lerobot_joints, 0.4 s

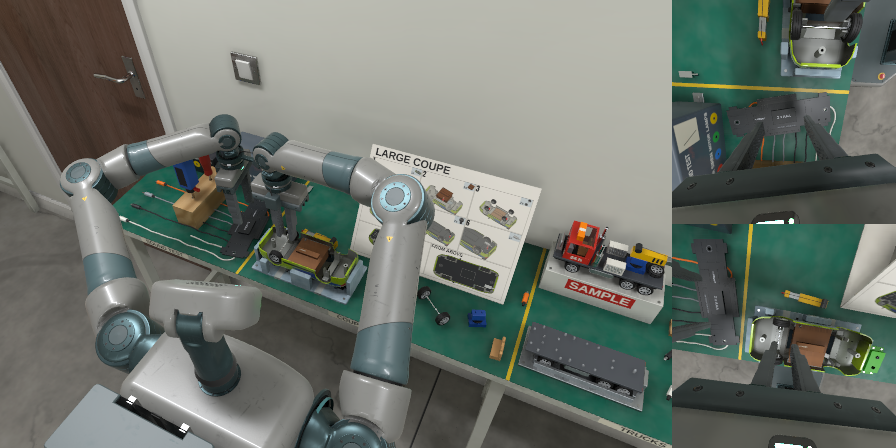R joints 118 -7 -100 80 -61 83 -99, 523 173 917, 0 -1 -100, 3 -100 1, 24. L joints 107 55 -94 104 102 -98 -30, 576 345 883, 0 0 -100, -98 -19 0, 74. Torso joints 498. Base. Camera -214 -372 1880, 61 33 -72, 44 -90 -4
{"right_j1.pos": 117.7, "right_j2.pos": -6.5, "right_j3.pos": -100.0, "right_j4.pos": 80.4, "right_j5.pos": -60.9, "right_j6.pos": 82.8, "right_j7.pos": -99.1, "right_grip.pos": 19, "left_j1.pos": 107.4, "left_j2.pos": 55.2, "left_j3.pos": -93.7, "left_j4.pos": 103.7, "left_j5.pos": 101.9, "left_j6.pos": -97.7, "left_j7.pos": -30.0, "left_grip.pos": 58, "t1.pos": 498.1, "forward.pos": 0.0, "left.pos": 0.0, "turn_left.pos": 0.0}

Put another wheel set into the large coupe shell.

{"right_j1.pos": 117.5, "right_j2.pos": 9.2, "right_j3.pos": -98.6, "right_j4.pos": 95.1, "right_j5.pos": -63.8, "right_j6.pos": 84.2, "right_j7.pos": -114.3, "right_grip.pos": 19, "left_j1.pos": 107.3, "left_j2.pos": 55.3, "left_j3.pos": -93.7, "left_j4.pos": 103.7, "left_j5.pos": 101.8, "left_j6.pos": -97.6, "left_j7.pos": -30.1, "left_grip.pos": 58, "t1.pos": 498.5, "forward.pos": 0.0, "left.pos": 0.0, "turn_left.pos": 0.0}
